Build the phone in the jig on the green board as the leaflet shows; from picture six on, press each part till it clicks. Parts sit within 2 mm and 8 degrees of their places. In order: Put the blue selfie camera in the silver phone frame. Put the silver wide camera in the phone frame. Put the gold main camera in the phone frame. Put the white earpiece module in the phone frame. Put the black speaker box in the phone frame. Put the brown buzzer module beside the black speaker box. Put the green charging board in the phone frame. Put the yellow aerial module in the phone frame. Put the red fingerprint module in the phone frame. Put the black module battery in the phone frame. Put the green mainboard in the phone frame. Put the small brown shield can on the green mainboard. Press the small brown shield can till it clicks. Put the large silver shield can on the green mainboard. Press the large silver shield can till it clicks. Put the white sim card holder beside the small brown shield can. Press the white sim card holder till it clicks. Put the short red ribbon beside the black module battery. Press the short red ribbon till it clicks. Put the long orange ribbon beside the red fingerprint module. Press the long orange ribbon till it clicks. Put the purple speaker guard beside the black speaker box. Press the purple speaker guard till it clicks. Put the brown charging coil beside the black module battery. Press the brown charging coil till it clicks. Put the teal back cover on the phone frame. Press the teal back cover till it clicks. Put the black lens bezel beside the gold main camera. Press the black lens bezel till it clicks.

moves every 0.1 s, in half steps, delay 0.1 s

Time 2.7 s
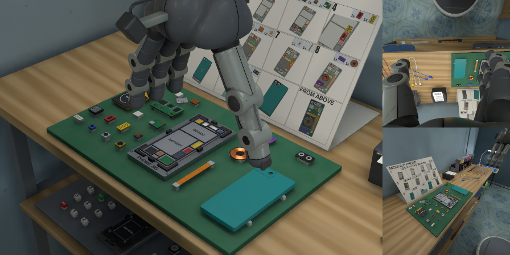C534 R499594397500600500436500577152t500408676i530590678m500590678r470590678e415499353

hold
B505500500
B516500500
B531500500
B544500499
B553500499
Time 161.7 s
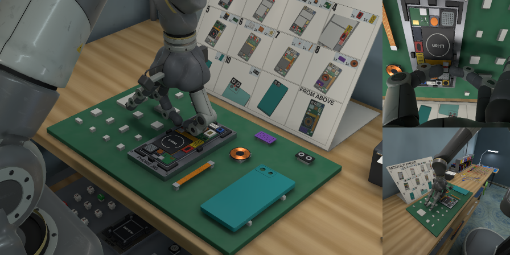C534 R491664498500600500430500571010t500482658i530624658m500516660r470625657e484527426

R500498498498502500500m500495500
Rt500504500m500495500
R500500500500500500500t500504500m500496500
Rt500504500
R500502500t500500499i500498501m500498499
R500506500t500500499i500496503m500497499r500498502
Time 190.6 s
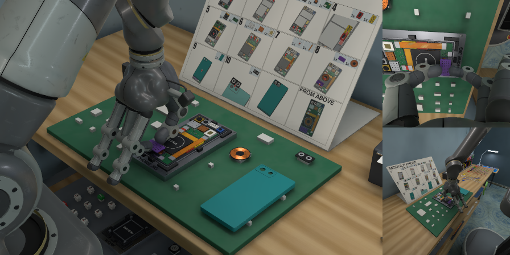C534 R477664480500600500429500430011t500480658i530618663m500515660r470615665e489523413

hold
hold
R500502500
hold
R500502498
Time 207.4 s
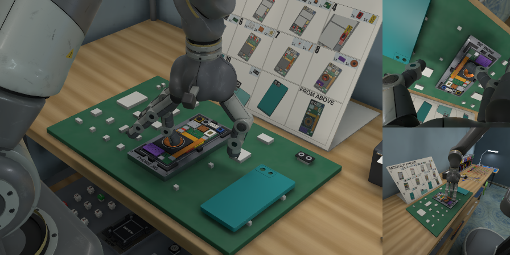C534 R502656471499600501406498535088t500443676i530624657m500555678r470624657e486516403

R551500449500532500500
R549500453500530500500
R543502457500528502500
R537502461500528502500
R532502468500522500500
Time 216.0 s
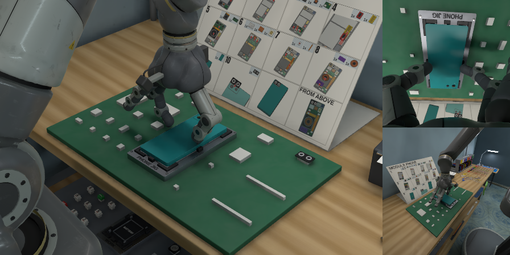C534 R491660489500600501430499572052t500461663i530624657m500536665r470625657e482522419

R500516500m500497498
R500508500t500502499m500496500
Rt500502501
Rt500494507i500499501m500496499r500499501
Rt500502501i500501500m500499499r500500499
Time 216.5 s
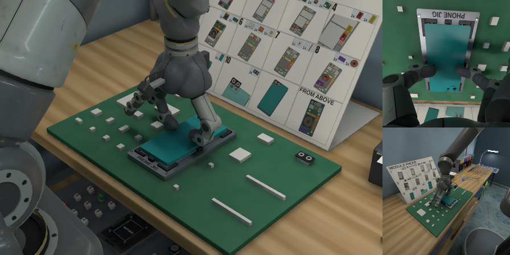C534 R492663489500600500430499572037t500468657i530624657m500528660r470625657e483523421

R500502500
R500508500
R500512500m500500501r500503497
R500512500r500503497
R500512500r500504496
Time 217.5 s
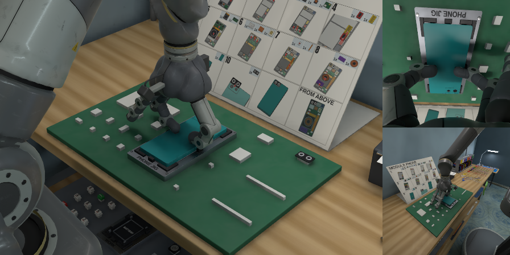C534 R492665489500600500430500572030t500470655i530619662m500524657r470616664e483524422

R500528500i500492506r500495503
Ri500492505r500496503
Ri500492505r500493504
hold
Ri500493504r500498501
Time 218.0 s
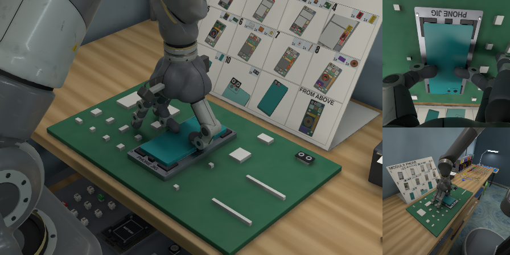C534 R492665489501600500430500572031t500471654i530606670m500525656r470607670e483524423

Rm500498502r500498501
R498512500t500501503i500501499m500499503r500502499
R498494500t500499503i500513492m500502503r500510493
R502484500t500498503i500516490m500505503r500516489
R508476498500498500500i500516489r500515488
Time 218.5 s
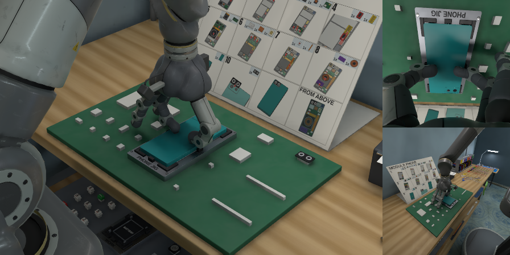C534 R492664490500600500430500572031t500470657i530610668m500525659r470611667e483524422

R526478494i500512490r500510492
R548488489500500500500
R570496483t500499500r500505496
R582500481t500501500m500499500r500502498
R592500479i500505496
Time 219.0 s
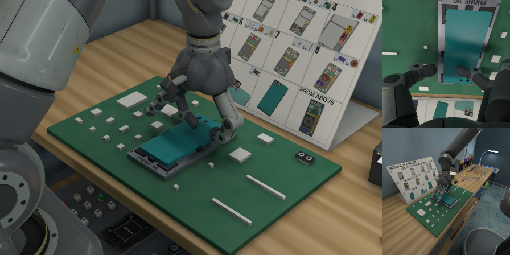C534 R504661487500600500430500571037t500469658i530620661m500529660r470624658e486523417

R598500479r500502498
R600500477500502500500
R598500477
R592502479
R586502481
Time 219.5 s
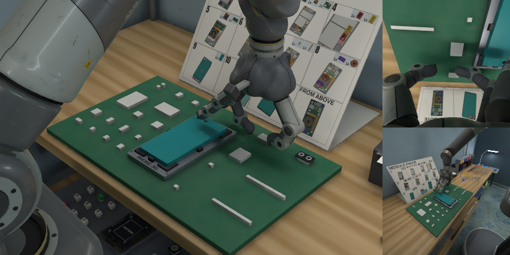C534 R530660481500600500430500572035t500470658i530623658m500528660r470623659e496528412

R574502483
R560504487
R542510491
R526514496
R514512496
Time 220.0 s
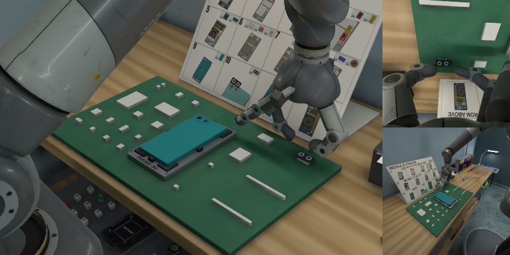C534 R547662477499600500430500572035t500470658i530623658m500528660r470623659e504534410

hold
hold
hold
R500510500
R500520500
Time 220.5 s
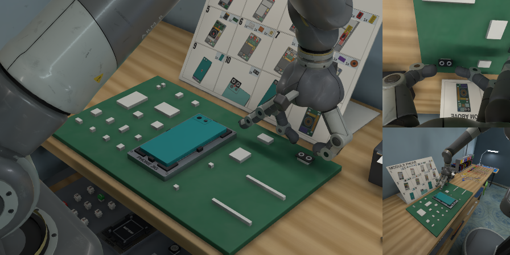C534 R548663477500600500430500572035t500470658i530623658m500528660r470623659e505535410

R500522500
R500518500
R500510500
R500506500
hold
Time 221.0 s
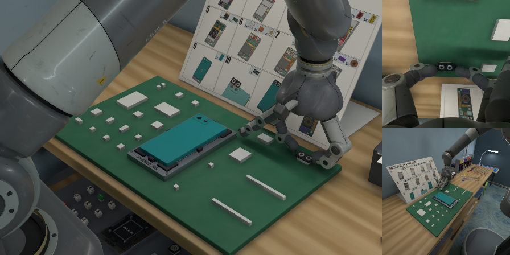C534 R548668477500600500430500572035t500470658i530623658m500528660r470623659e507537411

hold
Rt500504500m500496500r500502498
Rm500495500
Rt500504500m500495500
Rt500503500m500495500
Rt500503500m500495500
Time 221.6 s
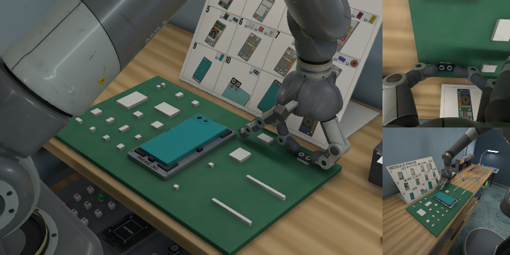C534 R548668477500600500430500572027t500473658i530623658m500524660r470622659e507537411

Rt500499499i500501499m500499499r500502498
Ri500499500r500501499
Ri500499501r500500499
Rt500501500m500498500r500500499
Ri500501499r500501499
hold
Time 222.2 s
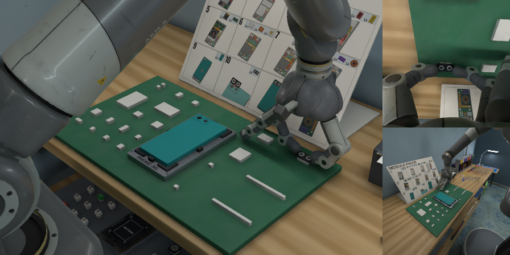C534 R548668477500600500430500572026t500473658i530621661m500522659r470618663e507537411

R500498500
R498488500i500499501m500498499
R496476502i500498502r500503497
R484466508i500499501
R468466518i500501499
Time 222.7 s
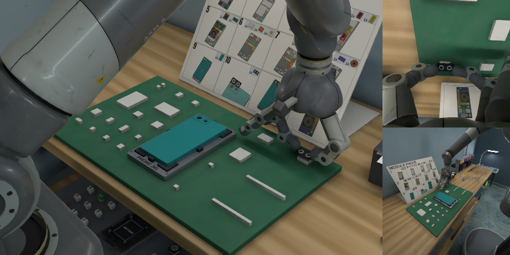C534 R548666477500600500430500572026t500473658i530620661m500522660r470617663e506536411

R444476533
R425486545
R413496553e472490528
R409498557
R407502555
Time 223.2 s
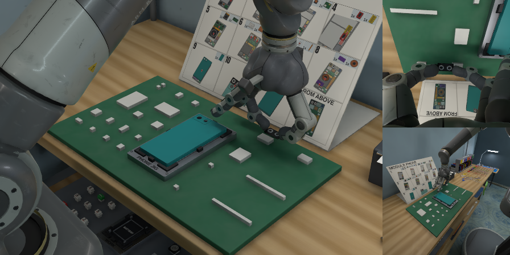C534 R531660487500600500430500572026t500473658i530619662m500522660r470615665e498531415

R409500553
R417500549
R427500543
R441504535
R452506529
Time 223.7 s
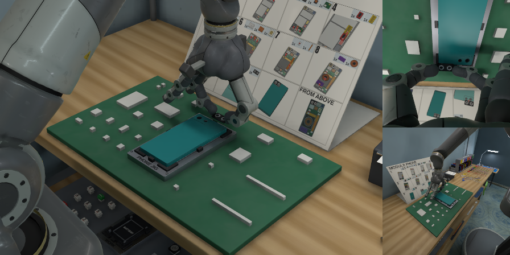C534 R508660501500600500430500572026t500473658i530619662m500522660r470615665e490530425

R470512518
R488516508
R496510502
R500502500
hold
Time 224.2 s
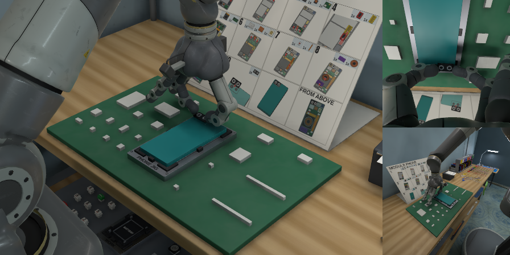C534 R500663505500600500430500572026t500473658i530619662m500522660r470615665e487532429

hold
R502500500500498500500
R502502500
R500502500500498500500
R500504500
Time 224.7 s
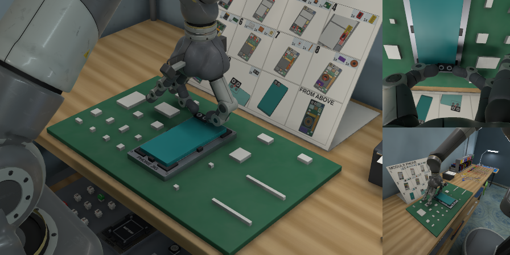C534 R501663505500600500430500571026t500473658i530619662m500522660r470615665e488532429

hold
R500502500
R500502500
hold
hold
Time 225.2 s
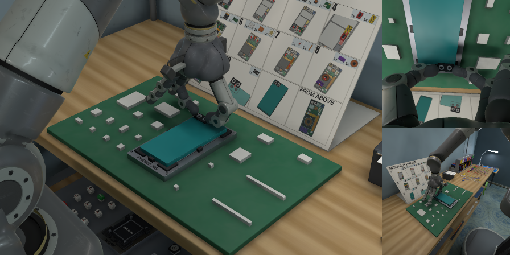C534 R501664505500600500429500571026t500473658i530619662m500522660r470615665e488533429

Ri500502499r500504497
Rt500501500i500501499m500499500r500502499
Rt500499500i500499500m500501500r500500501
Rt500497500m500502500r500499501
Rm500503500r500498501
Rt500499500i500504498m500504500r500504497
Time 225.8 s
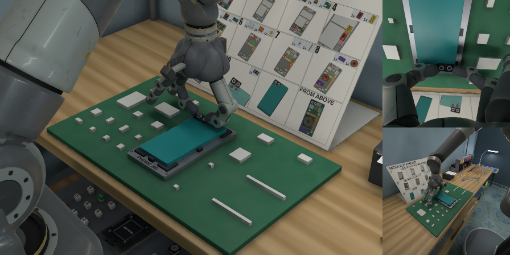C534 R501664505500600500429500571027t500472658i530618662m500523660r470616665e488533429

Rr500506495
Ri500505496r500508494
R500498500i500504497r500505496
R500494498
R500490498500502500500t500505500i500501499m500496500r500502498
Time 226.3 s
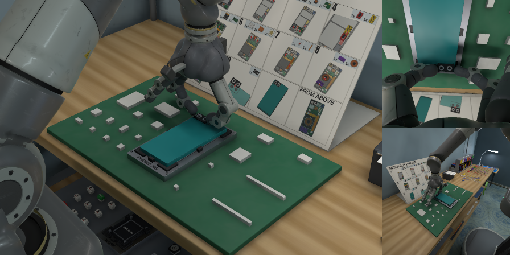C534 R501664505500600500429500571032t500471658i530623658m500526660r470622659e488533429

R500492498t500506500m500495500
Rm500495500r500502498
Rt500503500i500502498m500495500
Rt500503500m500495500
Rm500497500
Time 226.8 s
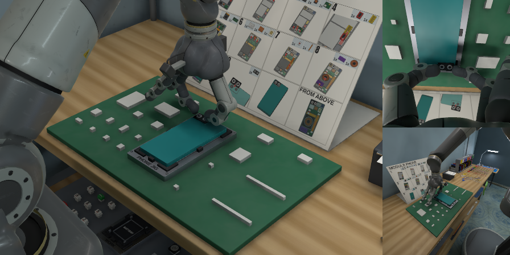C534 R501663505500600500430500571021t500476658i530621660m500521660r470622660e487532429

Rt500500499m500499500
Rt500500499i500502498m500498499r500502498
Rt500502500i500504497m500499500r500503497
R500504500t500501500i500503497r500502498
R500508500i500501499m500499500r500501499
R500508500t500502500i500502498m500501500r500505496
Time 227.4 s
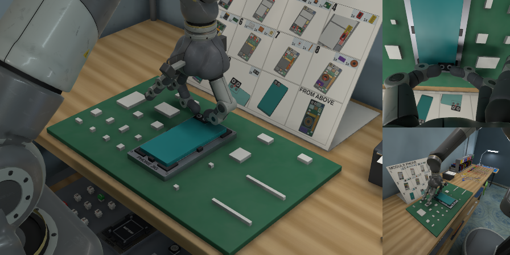C534 R500663505500600500430500571015t500479658i530623659m500517660r470621660e487532429

R500508500
R500510500r500504496
R500514500
R500516500i500499501m500499500r500499501
R500518500t500500501i500497503r500496503
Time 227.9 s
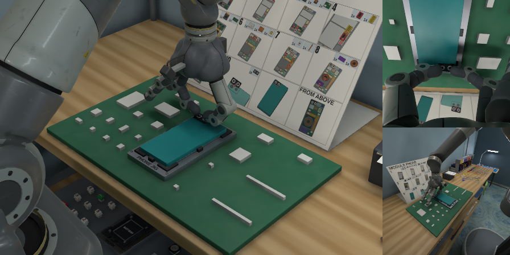C534 R501664505500600500430500571014t500480657i530624657m500518659r470625657e488532429

R498522500i500495504r500495504
R500522500i500496503r500496504
R500522500
Ri500498501r500498502
Rr500500499
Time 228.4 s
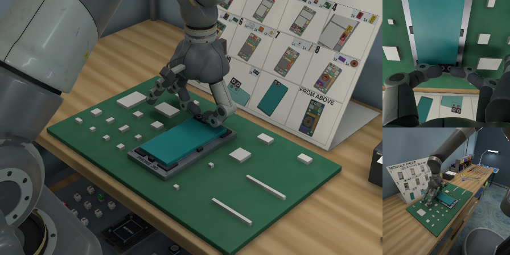C534 R501664505500600500430500571013t500480655i530619661m500517657r470621661e488533430

hold
R500518500t500500502
R500506500t500501501i500498502m500497501r500503498
R500490500t500505499i500496503m500492498r500501499
R500476500t500510496i500494504m500484492r500499500
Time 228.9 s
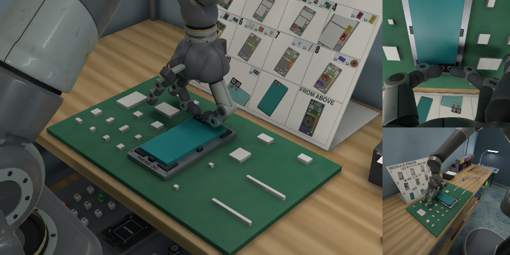C534 R501664505500600500430500571013t500480656i530617662m500517658r470616665e488533429

R500460498t500511495i500494504m500483491r500497502
R498444498t500502503i500499501m500496501r500501499
R498432498t500483514i500507495m500520515r500506495
R496416494t500469517i500510493m500533518r500509492
R494410488t500471512i500510493m500534515r500508494
